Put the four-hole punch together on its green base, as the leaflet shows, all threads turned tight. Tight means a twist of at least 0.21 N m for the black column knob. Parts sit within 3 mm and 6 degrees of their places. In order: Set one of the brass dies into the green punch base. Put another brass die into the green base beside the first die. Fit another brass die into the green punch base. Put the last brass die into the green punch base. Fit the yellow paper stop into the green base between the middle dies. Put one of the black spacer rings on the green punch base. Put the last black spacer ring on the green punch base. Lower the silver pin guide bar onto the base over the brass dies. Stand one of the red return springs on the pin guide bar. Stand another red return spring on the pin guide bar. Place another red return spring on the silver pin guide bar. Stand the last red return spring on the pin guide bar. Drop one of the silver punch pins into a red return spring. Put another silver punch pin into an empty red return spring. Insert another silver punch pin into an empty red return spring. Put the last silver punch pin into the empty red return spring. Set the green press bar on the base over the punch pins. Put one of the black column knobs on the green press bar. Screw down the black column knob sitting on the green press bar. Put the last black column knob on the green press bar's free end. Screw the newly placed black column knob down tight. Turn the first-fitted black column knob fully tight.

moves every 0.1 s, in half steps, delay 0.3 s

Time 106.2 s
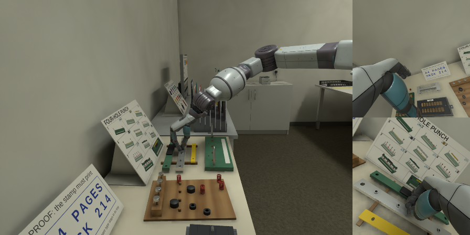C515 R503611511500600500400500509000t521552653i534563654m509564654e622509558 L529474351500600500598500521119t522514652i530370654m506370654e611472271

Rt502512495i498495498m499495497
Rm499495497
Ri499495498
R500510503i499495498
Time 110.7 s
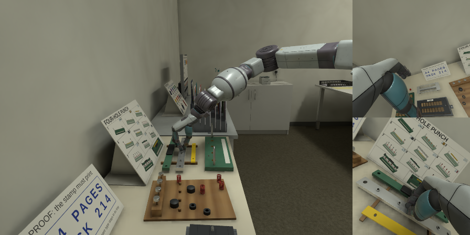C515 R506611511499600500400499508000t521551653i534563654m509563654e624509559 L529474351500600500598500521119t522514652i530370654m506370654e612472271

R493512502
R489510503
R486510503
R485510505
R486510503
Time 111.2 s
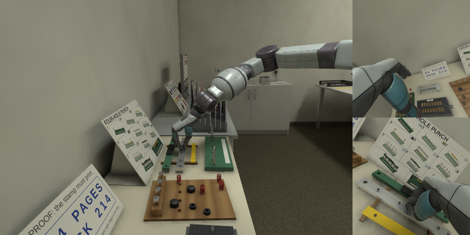C515 R505611510500600500400500508000t521551653i533562654m508562654e624509559 L529474351500600500598500521119t522514652i530370654m506370654e612472271

R486510503
hold
hold
hold
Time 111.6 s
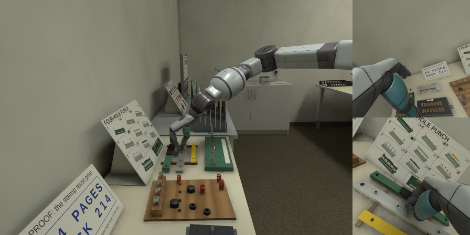C515 R502611511500600500400500508000t521551653i533562654m508562654e622509558 L529474351500600500598500521119t522514652i530370654m506370654e612472271

R497510503500500500500
hold
hold
R499490501t502511496i499496498m500496498
R504476501t501503498i501504500m500502499
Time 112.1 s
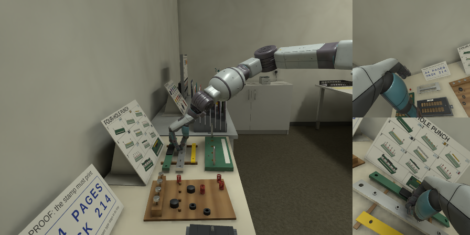C515 R502611511500600500400500508000t521551653i533562654m508562654e621509557 L529474351500600500598500521119t522514652i530370654m506370654e612472271

R525460499t500490500i502511501m500511501
R555458497500500503500t500482501i501517501m500518502
R575466497m500515501
R579482496500500503500i500510500m500510500e567500534
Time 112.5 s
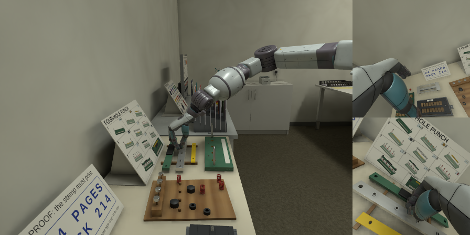C515 R502608511500600500400500508000t521552652i533564654m509563654e623509558 L529474352500600500598500521119t522514652i530370654m506370654e612472271

R555508497500500503500t500497500i499503499e541500520
R527526498
R507524498
hold
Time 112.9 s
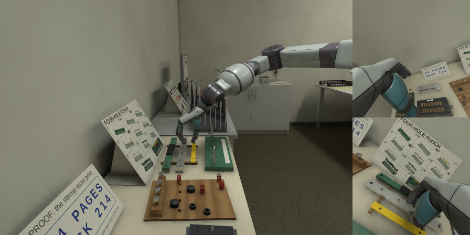C515 R515602510498600500400498508024t521535653i534580655m509580655e635508565 L529474352500600500598500521119t522514652i530370654m506370654e612472271

hold
hold
hold
hold
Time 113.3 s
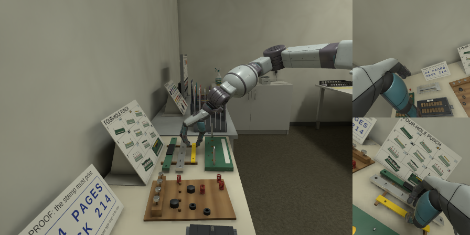C515 R519605510497600500400497508026t521535653i533581654m509582655e637509566 L528474351500600500598500521119t522514652i530370654m506370654e611472271

R499490501t500504500i500498500m500496500
R497478500t500505500i500496500m500495500
R489478500m500495500
R480486500t500504500i500496500m500495500
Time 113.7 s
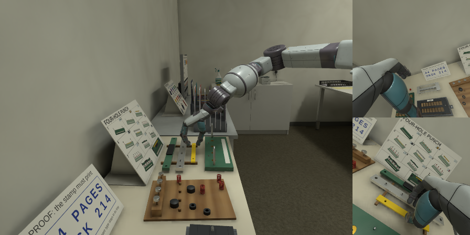C515 R519605510497600500400497508026t521535653i533581654m509582655e637509566 L529474352500600500598500521119t522514652i530370654m506370654e612472271

R473498502500500497500t500504500i500496500m500495500
R472506503i500496500m500495500
R472512503t500504500i500496500m500495500
R473514502t500504500i500496500m500495500
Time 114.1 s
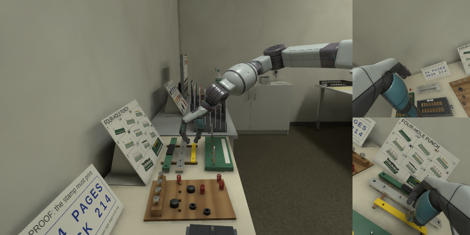C515 R517601510497600500400497508017t521539653i533577654m509577655e637508565 L529474352500600500598500521119t522514652i530370654m506370654e612472271

R473514502501500499500i500496500m500495500
R475516501500500497500t500504500i500496500m500495500
R477518500t500504500i500496500m500496500
R482522502t500504500i500495500e479500488
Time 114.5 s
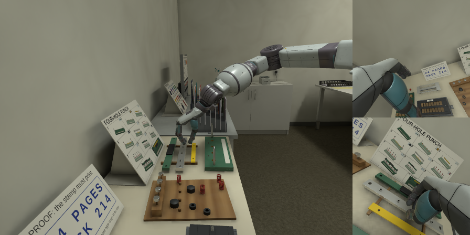C515 R511603511499600500400499508006t522544653i533572654m509570655e632508563 L529474352500600499598500521119t522514652i530370654m506370654e611472271

R489524500t500504500
R494524503t500502499i500499499m500498499
R500518500t500506498i499497499m500496498
Rt501511496i499495498m500494497
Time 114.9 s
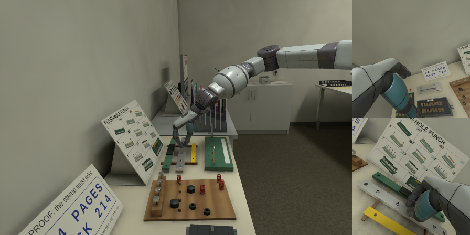C515 R507607511500600500400500508000t522548653i533568655m509565655e626509560 L529474351500600499598500521119t522514652i530370654m506370654e612472271

Rt501513496i499494498m499494497
Rt500506498i500498499m500498498
Rt500501500i500501500m500500499
R500504500i499500500
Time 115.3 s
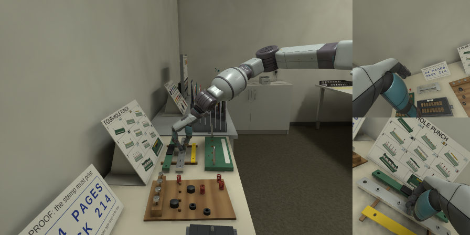C515 R506611511500600500400500508000t522551652i533565654m509563654e625509559 L529474352500600500598500521119t522514652i530370654m506370654e612472271

R500508500i500499500m500499500
R500510500
R500512500t500506498i500496499m499496499
Rt501511496i499494498m499494497
Rt501512496m499494497
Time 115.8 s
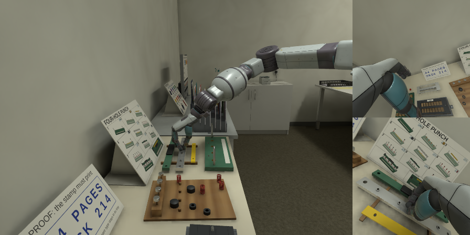C515 R506611511500600500400500508000t522552653i533566654m509564654e625510559 L529474351500600500598500521119t522514652i530370654m506370654e612472271

hold
R499510501
R494510503
R489510503
R486510503
R486512503
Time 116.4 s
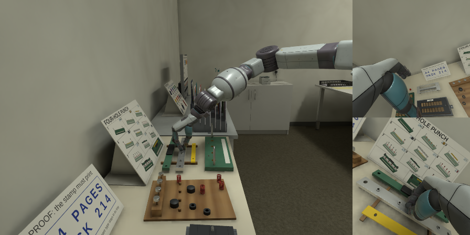C515 R506611511500600500400500508000t521553652i534564654m509563654e625510559 L529474351500600500598500521119t522514652i530370654m506370654e612472271

R486510503
R487512505
hold
hold
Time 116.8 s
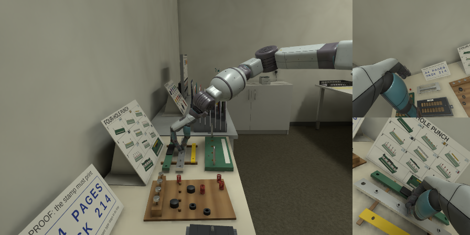C515 R503611511500600500400500508000t521553652i534564654m508563654e623510558 L529474351500600500598500521119t522514652i530370654m506370654e612472271

R497510503
hold
hold
hold
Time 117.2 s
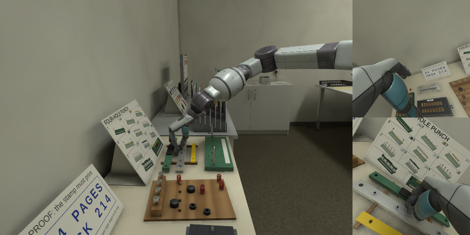C515 R502611511500600500400500508000t522553652i534564654m508563654e622510557 L529474351500600500598500521119t522514652i530370654m506370654e612472271

R500490500t501510496i498496498
R507474501t501504498i499501499m500501499
R528460499t500490500i501510500m500511501
R555458497500500503500t500482501i501512501m500518502
R576466496t500481501i501514501m500515501
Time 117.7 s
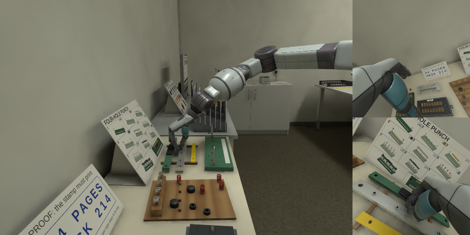C515 R502611511500600500400500508000t522553652i534564654m508563654e622510557 L529474351500600500598500521119t522514652i530370654m506370654e612472271

R581484494500500503500t500488501i500509501m500509500e561494531
R556508496e540500519
R525526497500500500500
R506524500
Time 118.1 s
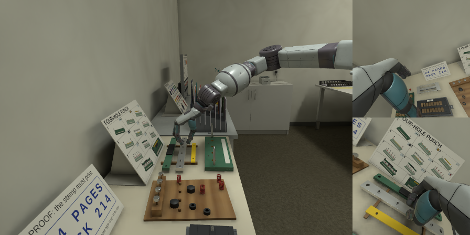C515 R511602510498600500400498508018t522539653i534576655m509578655e632509563 L529474351500600500598500521119t522514652i530370654m506370654e612472271

hold
hold
hold
hold
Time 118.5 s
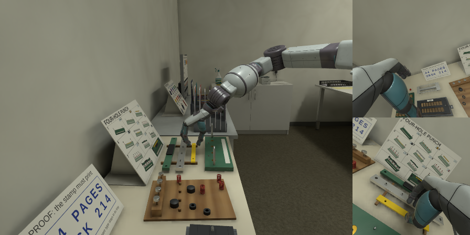C515 R519605510497600501400497508026t522534653i534580655m509581655e638509566 L529474352500600500598500521119t522514652i530370654m506370654e612472271

hold
R500518500
R499534499
R500540500
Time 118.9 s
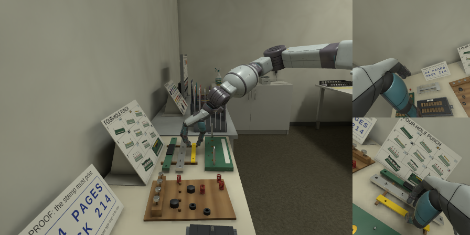C515 R519605510497600500400497508026t522534653i534580655m509581655e638509566 L529474352500600500598500521119t522514652i530370654m506370654e612472271

R500536500
R500530500
R500522500
R500512500
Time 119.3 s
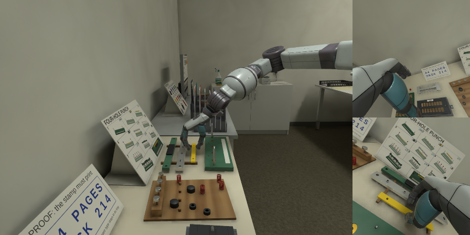C515 R519610509498600500400498508026t522534653i534580655m509581655e636511565 L529474351500600500598500521119t522514652i530370654m506370654e612472271

Rm501502501
Rm501503501
Rt500503500i500495500m501498501
Rt500505500i500494500m500497501
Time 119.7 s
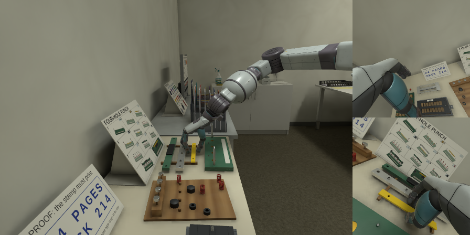C515 R519614509497600500400497508025t522534653i534580655m509579654e635512564 L529474351500600500598500521119t522514652i530370654m506370654e612472271

Ri500493499
Rt499504500i499493499m500495500
Rt499504500i499494500m500495500
Rt500499500i499500500m500495500
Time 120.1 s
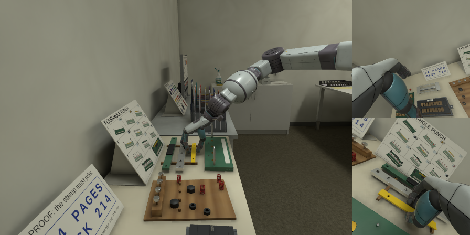C515 R519614510496600501400496508021t522536653i534577655m509578654e635512564 L529474352500600500598500521119t522514652i530370654m506370654e611472271

Rm500499500
Rt501505499i500496499m500499499
Rt501508498i500495499m500499499
hold
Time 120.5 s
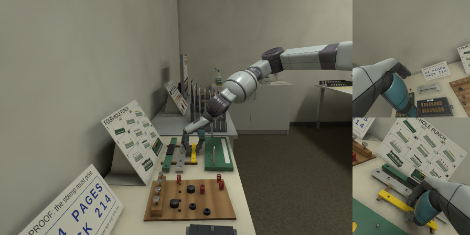C515 R519614509496600501400496508015t521538654i534573655m509574655e635512564 L529474351500600500598500521119t522514652i530370654m506370654e612472271

Rt500508498
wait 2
R499502501500500500500
hold
R500502500
hold
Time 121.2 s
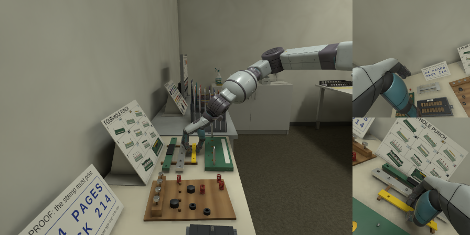C515 R519614509497600500400497508014t521538653i534573655m509573654e635512564 L529474351500600500598500521119t522514652i530370654m506370654e612472271

R500500500
hold
hold
hold
hold
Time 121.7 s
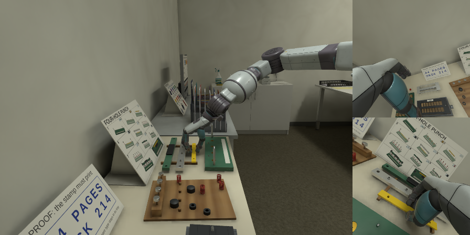C515 R519614509497600500400497508014t521539653i534573655m509573654e635512564 L529474352500600500598500521119t522514652i530370654m506370654e612472271

Rt500503499i499498499
Rt500499500i500499500m500499500
Ri500501500m500501500
hold
Rt500499500i500502500m500502500
Ri500502500m500502500
Rt500495500i500505500m500507500
Ri500507499m500509500
Rt500497500m500509501
Rt501500500i500503500m500508501
Rt501502500
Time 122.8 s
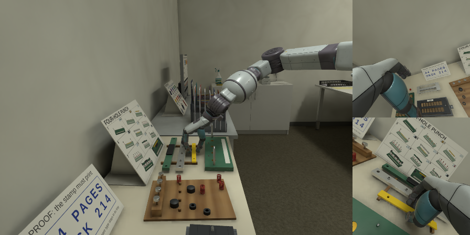C515 R519614509497600500400497508020t521536653i534576655m509575654e635512564 L529474352500600500598500521119t522514652i530370654m506370654e612472271

Rm500505501
hold
Rm500502502
hold
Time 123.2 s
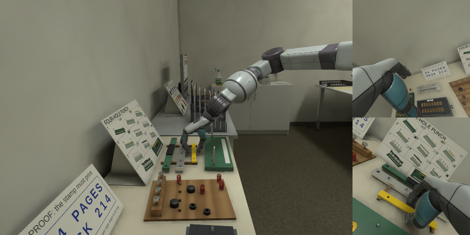C515 R519614509497600501400497508029t521533653i534582655m509583654e635512564 L529474352500600500598500521119t522514652i530370654m506370654e612472271

R500506500m500501502
R500512500
R501514501500500497500t500503500i500495500m500497500
R501514501t500505500i500493500m500494500
Rm500494499
Rt500504500i500493499m500494499
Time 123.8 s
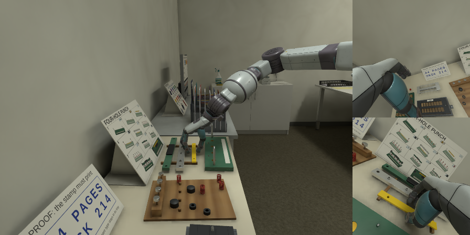C515 R519614509496600501400496508027t522534653i534582655m509583655e635512564 L529474351500600500598500521119t522514652i530370654m506370654e612472271

Rt500504500i500498500m500495500
Rt500502499i499497499m500501500
Rt500508498i499496499m500500499
Rt501512496i499494498m500498498
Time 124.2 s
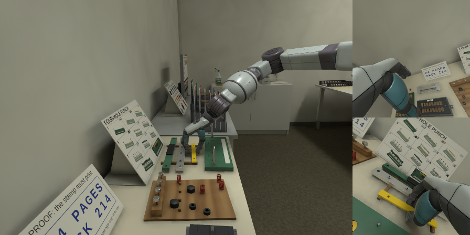C515 R519615509496600501400496508017t522538653i534575655m509576654e635513564 L529474351500600500598500521119t522514652i530370654m506370654e612472271

Rt501513496i499494498m500497499
Ri499493498
Rt501512497
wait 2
R499484501
